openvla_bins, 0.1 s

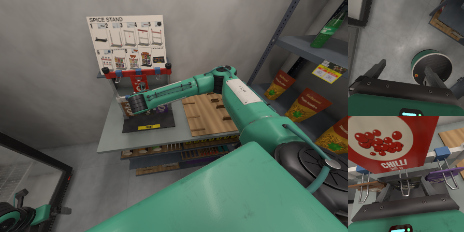R -169 -61 688, -10 -6 99, 99 -11 10, 75. L -520 442 495, 0 66 75, 90 -32 29, 110. Base. Head -26 49. Camera 1488, 0 -66 -75

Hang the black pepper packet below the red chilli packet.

128 128 128 128 128 128 168 128 128 128 128 128 128 255 128 128 128 128 128
